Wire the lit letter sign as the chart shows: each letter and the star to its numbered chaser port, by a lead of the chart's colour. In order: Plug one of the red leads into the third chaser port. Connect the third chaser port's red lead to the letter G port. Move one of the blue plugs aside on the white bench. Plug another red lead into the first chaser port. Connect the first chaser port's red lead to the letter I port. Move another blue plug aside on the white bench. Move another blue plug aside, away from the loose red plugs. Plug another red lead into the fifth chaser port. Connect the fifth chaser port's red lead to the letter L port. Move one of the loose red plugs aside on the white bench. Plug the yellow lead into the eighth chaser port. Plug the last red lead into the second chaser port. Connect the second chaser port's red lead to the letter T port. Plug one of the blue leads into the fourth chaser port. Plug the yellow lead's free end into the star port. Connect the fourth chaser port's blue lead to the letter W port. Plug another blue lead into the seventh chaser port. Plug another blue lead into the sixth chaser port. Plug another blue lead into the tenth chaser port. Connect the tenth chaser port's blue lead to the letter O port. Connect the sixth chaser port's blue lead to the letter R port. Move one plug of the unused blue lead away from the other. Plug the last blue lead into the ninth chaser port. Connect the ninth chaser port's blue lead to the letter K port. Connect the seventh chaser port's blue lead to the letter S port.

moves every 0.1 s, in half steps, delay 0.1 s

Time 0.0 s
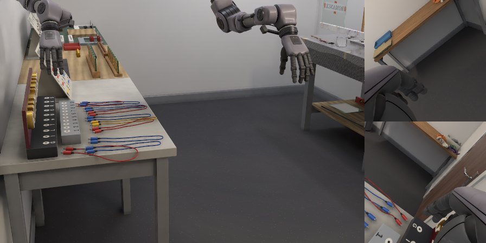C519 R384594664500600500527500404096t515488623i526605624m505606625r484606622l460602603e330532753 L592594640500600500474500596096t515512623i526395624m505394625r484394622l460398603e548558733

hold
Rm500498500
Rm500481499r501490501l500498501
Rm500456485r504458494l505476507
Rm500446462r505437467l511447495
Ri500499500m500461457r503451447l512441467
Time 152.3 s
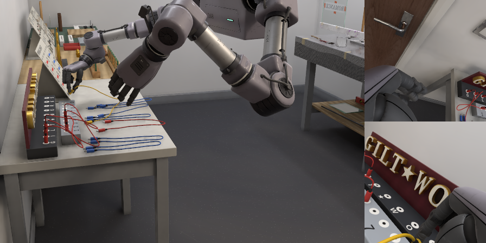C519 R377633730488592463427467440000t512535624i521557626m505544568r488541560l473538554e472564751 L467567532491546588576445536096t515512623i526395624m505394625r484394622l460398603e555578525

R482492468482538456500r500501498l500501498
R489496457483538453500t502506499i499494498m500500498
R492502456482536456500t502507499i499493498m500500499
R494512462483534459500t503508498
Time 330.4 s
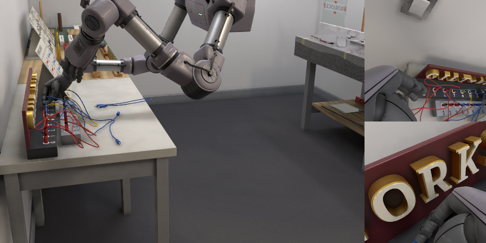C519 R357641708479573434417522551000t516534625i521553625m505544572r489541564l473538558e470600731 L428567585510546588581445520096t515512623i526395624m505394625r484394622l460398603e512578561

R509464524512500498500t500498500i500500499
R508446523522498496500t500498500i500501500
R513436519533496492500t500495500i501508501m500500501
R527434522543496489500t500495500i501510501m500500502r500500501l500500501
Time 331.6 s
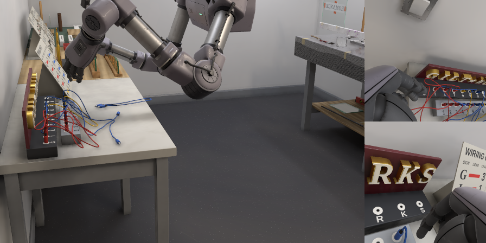C519 R385621735495600492416500554010t515529625i522564626m505544574r489541565l473538559e483605734 L428567585510546588581445520096t515512623i526395624m505394625r484394622l460398603e512578561

R560500548525498493500
R552500543521498494500
R536502529515498494500
hold
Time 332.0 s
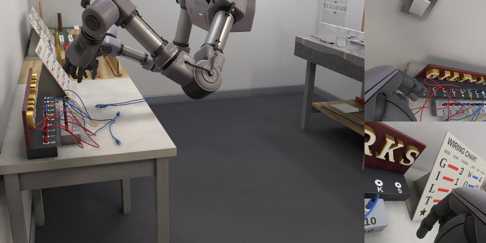C519 R398621746500599511415494553010t515529625i522564626m505544574r489541565l473538559e493607739 L428567585510546588581445520096t515512623i526395624m505394625r484394622l460398603e512578561

R503500501502500499500
hold
hold
B501505502
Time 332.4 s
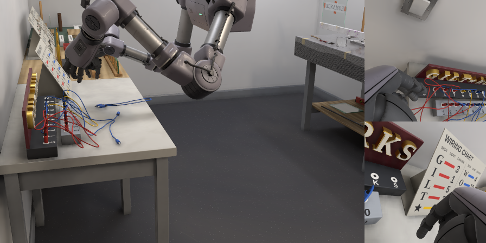C519 R400621747501599514415493552010t515529625i522564626m505544574r489541565l473538559e495607740 L428567585510546588581445520096t515512623i526395624m505394625r484394622l460398603e512578561

B503516507
B505531513
B507545518
B509555522
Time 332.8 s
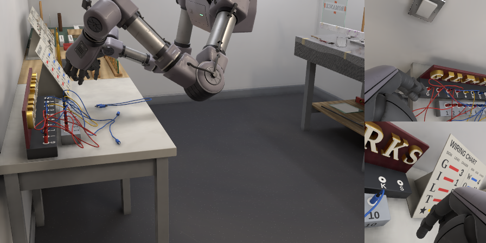C519 R399621742501599514414493551010t515529625i522564626m505544574r489541565l473538559e494607733 L429567581508546589581445520096t515512623i526395624m505394625r484394622l460398603e515578554

B509559524
B509557524
B508551521
B507540517
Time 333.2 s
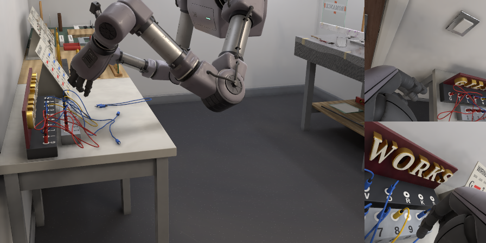C519 R399621706500599514411494545010t515529625i522564626m505544574r489541565l473538559e493607707 L440567547502546589579445527096t515512623i526395624m505394625r484394622l460398603e526578530

B505528512
hold
hold
hold
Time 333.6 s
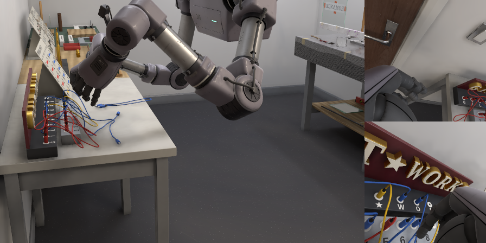C519 R399621688499599513409494541010t515529625i522564626m505544574r489541565l473538559e494607692 L447567530499546589578445530096t515512623i526395624m505394625r484394622l460398603e533578517

hold
R500502496
hold
hold
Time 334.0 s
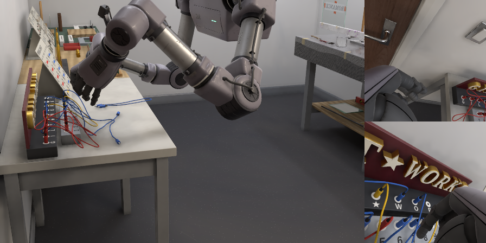C519 R399621689499599513409494542010t515529625i522564626m505544574r489541565l473538559e494607693 L446567532499546589578445529096t515512623i526395624m505394625r484394622l460398603e533578518

hold
R520502518508500499500
R538504539518498498500
R557510556526498497500
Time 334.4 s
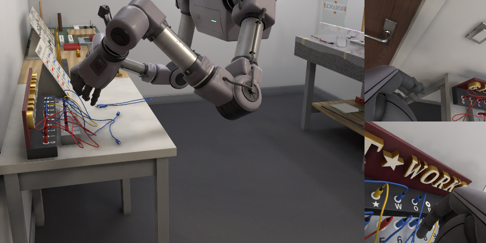C519 R399621689499599514409493541010t515529625i522564626m505544574r489541565l473538559e495607694 L446567532499546589578445529096t515512623i526395624m505394625r484394622l460398603e533578517

R561514561529498498500
R567522565533496498500
R570530568537496497500
R568544564539496496500
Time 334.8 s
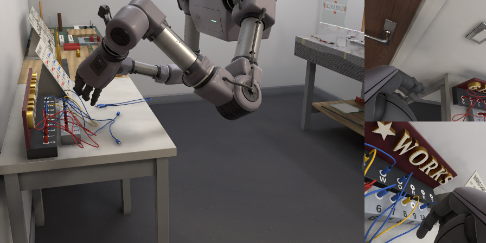C519 R412624703500593536408486537010t515529625i522564626m505544574r489541565l473538559e508607702 L446567532499546589578445529096t515512623i526395624m505394625r484394622l460398603e533578517

R562554558539498496500
R549564546535498498500
R538570535532496499500
R525568521525496499500
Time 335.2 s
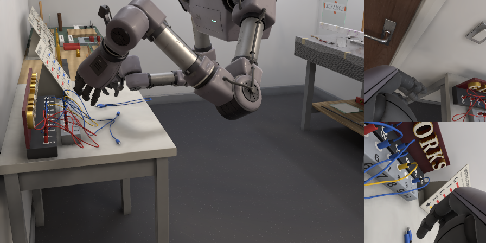C519 R425634717501580560407479531010t515529625i522564626m505544574r489541565l473538559e524603708 L446567532499546589578445529096t515512623i526395624m505394625r484394622l460398603e533578517

R515562512519498499500
R508550504513498500500
R504540500511498500500
R503522501
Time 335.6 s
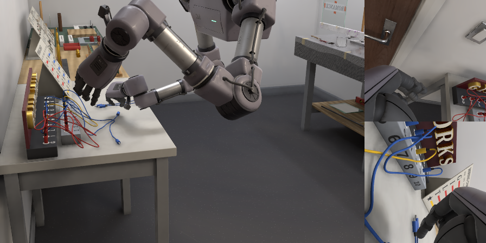C519 R429646720500570571406475525010t515529625i522564626m505544574r489541565l473538559e527603706 L446567532499546589578445529096t515512623i526395624m505394625r484394622l460398603e533578517

hold
R498500501
hold
R500502500
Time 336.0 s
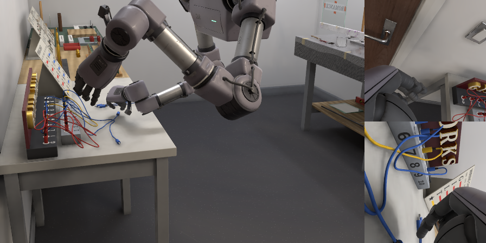C519 R429649720500569573406474524010t515529625i522564626m505544574r489541565l473538559e527603705 L446567532499546589578445529096t515512623i526395624m505394625r484394622l460398603e533578517

R501510502
R501520502
R501526502
R501528502
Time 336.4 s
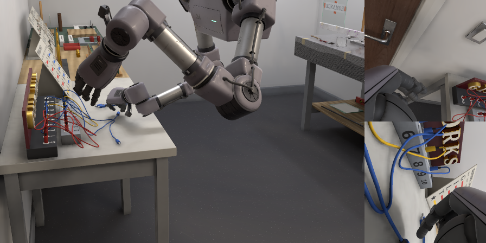C519 R429652720500569573406474524010t515529625i522564626m505544574r489541565l473538559e527604705 L446567532499546589578445529096t515512623i526395624m505394625r484394622l460398603e533578517

R499524503
R498518501
R500514500499500498500
Rt505499500
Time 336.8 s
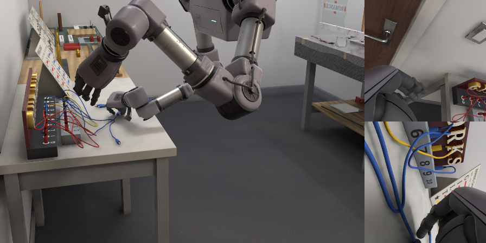C519 R429655720500568573406474524009t511530624i522564626m505544574r489541565l473538559e526604704 L446567532499546589578445529096t515512623i526395624m505394625r484394622l460398603e533578517

Rt507498500
Rt508498500
Rt507501501i500499500
Rt505503501i499495500
hold
Rt505505501i500494500
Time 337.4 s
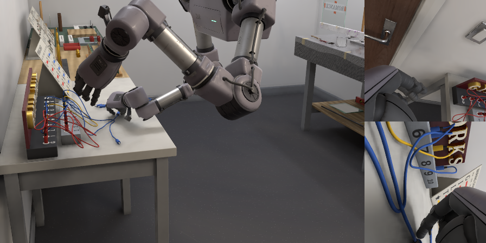C519 R429656720501568573406475524009t510530624i522563626m505544574r489541565l473538559e525604704 L446567532499546589578445529096t515512623i526395624m505394625r484394622l460398603e533578517

Rt505506500i499493499
Rt504507500i499492499
R505508502t504506500i499491499
R507502502t503505500i499491499
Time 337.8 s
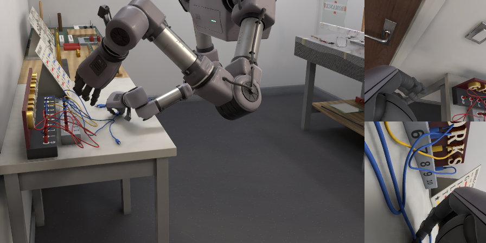C519 R428656720500568573406474524002t512535624i522560627m505544574r489541565l473538559e525604704 L446567532499546589578445529096t515512623i526395624m505394625r484394622l460398603e533578517

R508492504t503503499i500493498
R505476502t502506497i499489495m500500498r500500499l500500499
R501466502t502512496i499488495m500500497r500500497l500500497
R498476501t501509497i499493497m500500497
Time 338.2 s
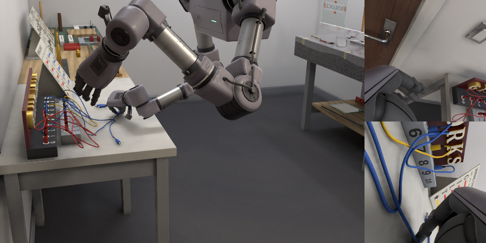C519 R430653721500569573406475524000t513535625i521557626m505544574r489541565l473538559e526604705 L446567532499546589578445529096t515512623i526395624m505394625r484394622l460398603e533578517

Rt502508498i500495498m500500497r500500497l500500498
Rm500500497r500500497l500500498
R500500500t503507498m500500497l500501498
Rt502506498r500501498
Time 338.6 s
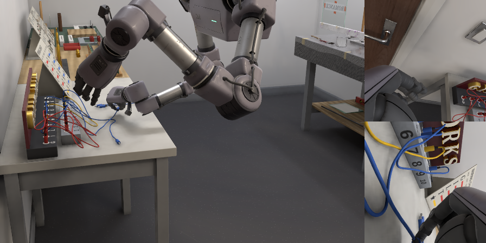C519 R429650721500569573406475524000t513536624i521557626m505544569r489541561l473538556e527603706 L446567532499546589578445529096t515512623i526395624m505394625r484394622l460398603e533578517

hold
hold
hold
hold
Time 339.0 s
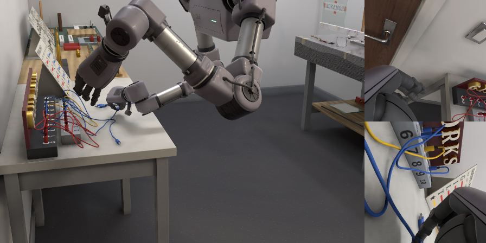C519 R429650721500569573406475524000t513536624i521557626m505544568r488541559l473539554e527603706 L446567532499546589578445529096t515512623i526395624m505394625r484394622l460398603e533578517

R497482497498500501500
R492464495496500501500t501506499r500500501
R486446492492502501500
R479434491488502502500
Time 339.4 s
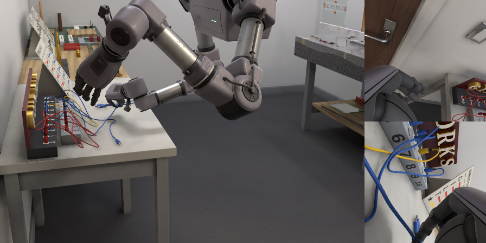C519 R428646720500570571406475525000t513535624i521557626m505544568r488542560l473539554e527603706 L446567532499546589578445529096t515512623i526395624m505394625r484394622l460398603e533578517

R466420489481504505500
R454416491474504505500
R438420493466506506500
R428434496460506506500t502507498
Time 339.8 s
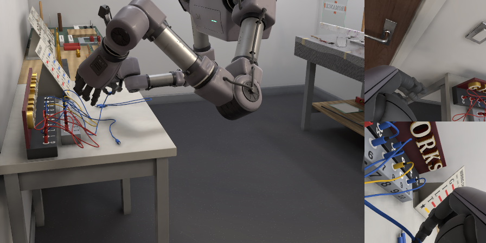C519 R421630718499581559408477531000t512536624i521557626m505544568r488542560l473539554e521604709 L446567532499546589578445529096t515512623i526395624m505394625r484394622l460398603e533578517

R419448500456508508500t502508498i500493498m500500499r500500499l500500499
R417460505454508508500t502509497i500492497m500501498r500500498
R414472510450508510500l500501499
R414480515448508509500m500500498r500501498l500501499
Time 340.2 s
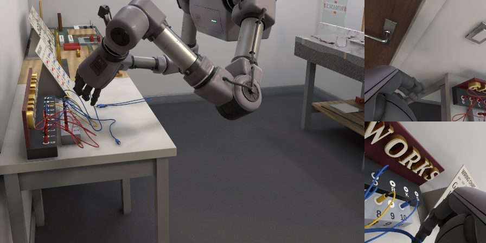C519 R404620717497595530411483542000t512536624i521557626m505544566r488542559l473539554e502599723 L446567532499546589578445529096t515512623i526395624m505394625r484394622l460398603e533578517

R413490517448508509500t502507498m500500499
R414496517448510509500m500500499l500500499
R415502518448510510500
R416504520447508511500
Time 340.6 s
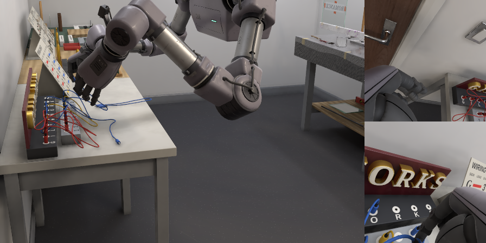C519 R385618719492599494415496552000t512536624i521557626m505544565r488543557l472539552e487583742 L446567532499546589578445529096t515512623i526395624m505394625r484394622l460398603e533578517

R414510521447508511500
R415514523447510511500
R418524521447510511500
R427534521453508511500
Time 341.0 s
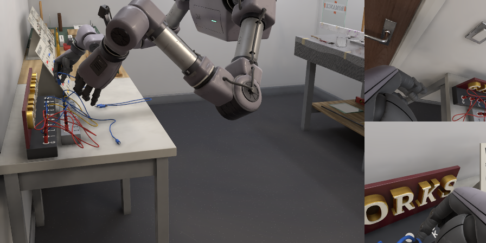C519 R367620722484589458418511556000t512536624i521557626m505544564r488543557l472539552e478575746 L446567532499546589578445529096t515512623i526395624m505394625r484394622l460398603e533578517

R440552516461508510500
R454566508471506508500
R471570502482504504500
R483564500
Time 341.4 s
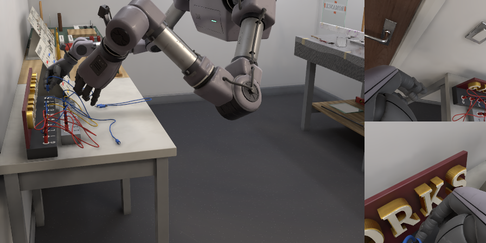C519 R356628724477575438419521555000t512536624i521557626m505544564r488543557l472539552e470579737 L446567532499546589578445529096t515512623i526395624m505394625r484394622l460398603e533578517

R490554497498502501500
R496542495
R499524496
Ri499493498
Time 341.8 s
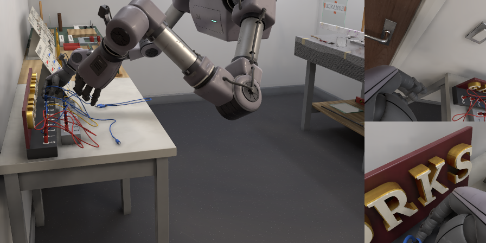C519 R353639723476573436420523555000t512536624i521557626m505544564r488543557l472539552e465583729 L446567532499546589578445529096t515512623i526395624m505394625r484394622l460398603e533578517

Rt503505499i500495499m500500501r500499501l500500501
Rm500500502r500499502
R500502500t503506498i500494498l500499502
R499506503496500495500t502508498i499492497l500500501
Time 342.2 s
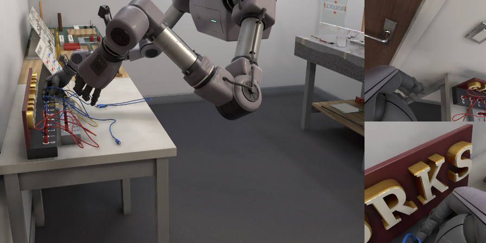C519 R353640723476573436420522555000t512536624i521558626m505544566r488542559l472539553e465583729 L446567532499546589578445529096t515512623i526395624m505394625r484394622l460398603e533578517

R497512503490500491500r500500499
R497510503491500493500m500500499l500501499
R500508500
R503510501r500501499l500500499
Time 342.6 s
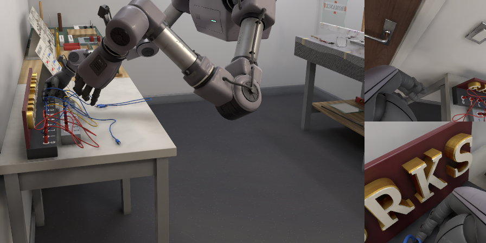C519 R353642724479571432421529554000t512536624i521557626m505544566r488542558l472540553e462582727 L446567532499546589578445529096t515512623i526395624m505394625r484394622l460398603e533578517

R500510500
R500508500
R502508499
R504512500t503509497i499492497m500500499l500500499
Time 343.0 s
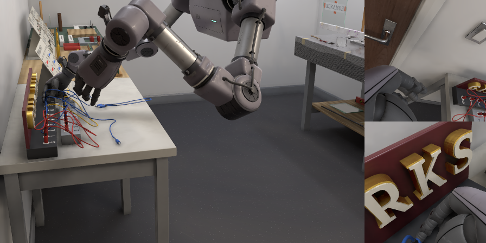C519 R353643724479571432421529554000t512536624i521557626m505544565r488543557l472540553e461582726 L446567532499546589578445529096t515512623i526395624m505394625r484394622l460398603e533578517

R504512499t503511497i499490497m500500498r500500499
Rt503513496i499489496
R506508498501500497500t503514495i499488495l500501499
Rt504516495i499486495m500501499
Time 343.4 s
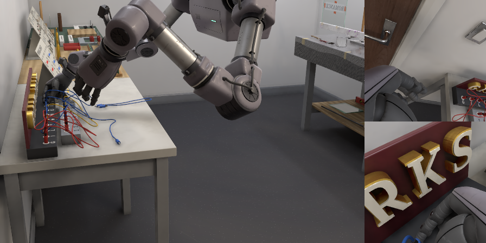C519 R353644724479571432421528554000t512536624i521556626m505544564r488543557l472540552e461582726 L446567532499546589578445529096t515512623i526395624m505394625r484394622l460398603e533578517

Rt504518494i499485494
Rt504517494
Rr500501499
Rt502509497i499492497
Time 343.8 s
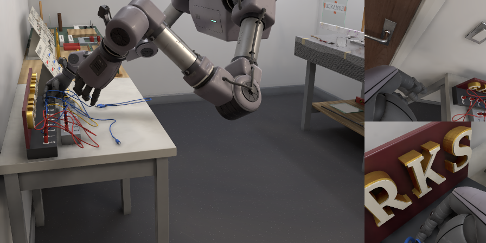C519 R353644724479571433421529554000t511537624i521556626m505545563r488542556l472540551e461582726 L446567532499546589578445529096t515512623i526395624m505394625r484394622l460398603e533578517

R502506499t501501500i500499500r500499500
R502502499t501500500i500501500r500499501
R500494500t501500500i500501500
R499484498501500502500t500499500i500501500
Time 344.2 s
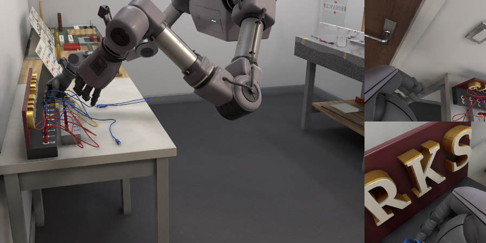C519 R353644724480571433421529554001t511536624i521558626m505545563r488542556l472540551e461582726 L446567532499546589578445529096t515512623i526395624m505394625r484394622l460398603e533578517

R499472496507500508500
R500472496510500509500t500496500i500503500
R500484496507500506500
Rt501498500m500499503r500499502l500499502
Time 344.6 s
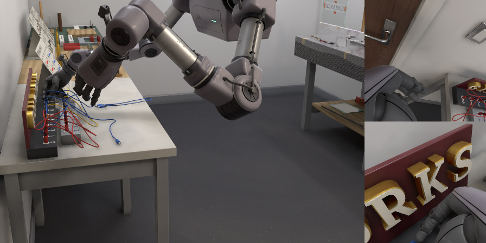C519 R353639723476573436420523556005t511533624i522560626m505545563r488542557l472540551e465583729 L446567532499546589578445529096t515512623i526395624m505394625r484394622l460398603e533578517

Rt503500500m500499506r500499505l500499504
Ri500500499m500500506r500498506l500499504
Rt503504500i500495499m500499508r500499507l501498507
R499500498i500495499
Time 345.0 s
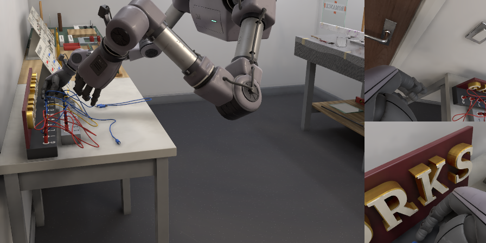C519 R353639723476573436420522556006t514532624i522561626m505544569r489540562l473539555e465583729 L446567532499546589578445529096t515512623i526395624m505394625r484394622l460398603e533578517

Rt502513496i499486495m500499502r500500501l500499502
R499498498t500501500i500499500m500500501r500500501l500500501
Rt501503499i500498499
R498500501t502514495i499487495m500500498r500500498l500500498
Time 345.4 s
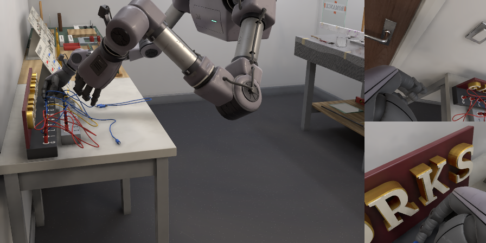C519 R353639723476573436420522556000t515537624i521554624m505543573r489540565l473538559e465583729 L446567532499546589578445529096t515512623i526395624m505394625r484394622l460398603e533578517

Rt503525489i498477488m500500497
R500506500t503526488i498477487m500500497r500500497
R502510499t504524490i498479489m500500497r500500497l500500498
R504514499t505521491i499481490m500500497r500500497l500500498
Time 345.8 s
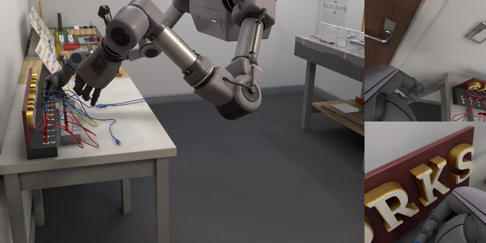C519 R353639723476573436420522556000t513539623i521552624m505543571r489540563l473538557e465583728 L446567532499546589578445529096t515512623i526395624m505394625r484394622l460398603e533578517

R506514498t505520492i499482491m500500497r500500497l500500498
R508514497t505519493i499484492m500500497r500501497l500500498
Rt504517494i499485493m500500497l500500498
Rt504516494i499486494m500500497r500501497l500501498
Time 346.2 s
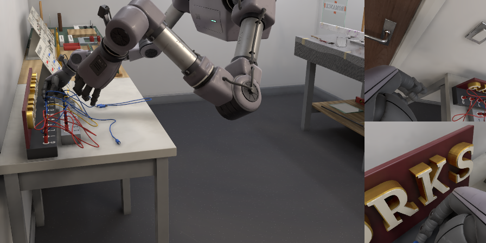C519 R353640723476573436420522556000t513538623i521552624m505543566r488541559l473538554e465583728 L446567532499546589578445529096t515512623i526395624m505394625r484394622l460398603e533578517

Rt503515494i499487494r500501498l500501498
Rt503514495i499489495m500501498l500501498
Rt503513496r500501499
R505514496m500501499l500501499
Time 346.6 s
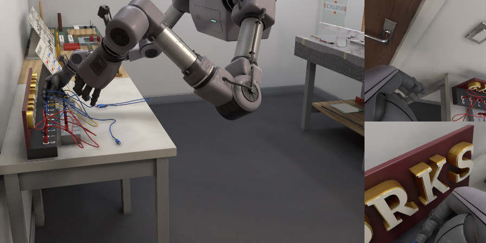C519 R353640723476573436420522556000t514538623i521552624m505544563r488542556l473539552e465583728 L446567532499546589578445529096t515512623i526395624m505394625r484394622l460398603e533578517

R505516496
R508518497i499490496l500501499
R509520497
R509522497t502513496i499491496
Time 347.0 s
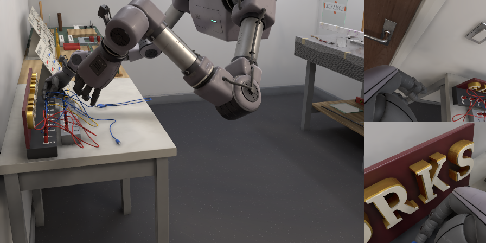C519 R353641723476573436420522556000t514538624i521552624m505545563r488543556l472540551e465584728 L446567532499546589578445529096t515512623i526395624m505394625r484394622l460398603e533578517

R509524497499500498500t502512496
R511526496i500492497
R511528496t501512496
R511530494t501513496i499491496
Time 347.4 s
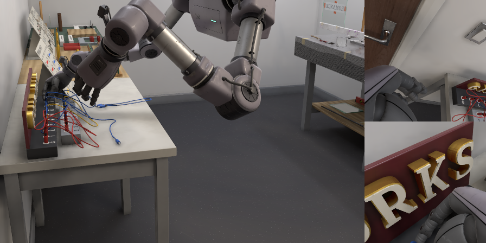C519 R353641723475572436420522555000t515537624i521552624m505545563r488543556l472540551e465584728 L446567532499546589578445529096t515512623i526395624m505394625r484394622l460398603e533578517

R512530493
Ri499491496
Rt501515495i499489496
Rt501516494i499488495
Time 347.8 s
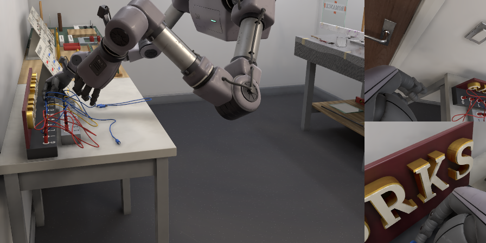C519 R353641723475572436419521555000t516536624i521552624m505545563r488543556l472540551e465584728 L446567532499546589578445529096t515512623i526395624m505394625r484394622l460398603e533578517

R511522494t501515495i499490496l500500501
R508510497t500507498i500498499m500499504r500499504l500499503
R506496504501498497500t500497500i501508501m500498508r500499505l500499504
R510484516502496499500t500492500i501512501m500500507r500497507l501498506
R511468524505490502500t500491501i501511501m500500506r500498507l500498506
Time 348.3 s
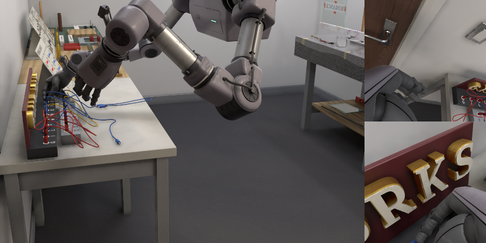C519 R353641723476573436419522555000t515537624i521555624m505543567r488542559l473539553e465583728 L446567532499546589578445529096t515512623i526395624m505394625r484394622l460398603e533578517

R507446525511482507500t500494501m500500504
R505430513514472510500t500498500i500501500m500500503l500500502
R506422500519460512500
R517428481523454515500i500499500
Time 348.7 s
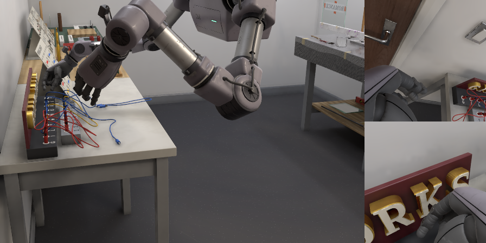C519 R355631728481576438413515546011t515528624i522565625m505543574r489540566l473537559e467578737 L446567532499546589578445529096t515512623i526395624m505394625r484394622l460398603e533578517

R530440461523450517500
R545460447523448517500
R552474438522448520500
R556482432522448520500
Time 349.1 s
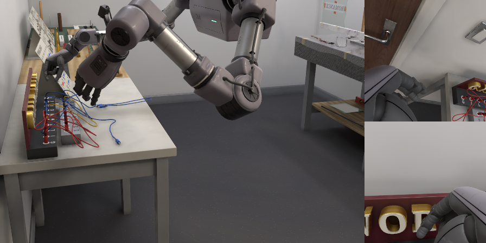C519 R361619721491585448401499515010t515529624i522564625m505544574r489540566l473537560e471570747 L446567532499546589578445529096t515512623i526395624m505394625r484394622l460398603e533578517

R559488429520450520500
R559492429518452521500
R565494427518450521500
R565496427518450519500
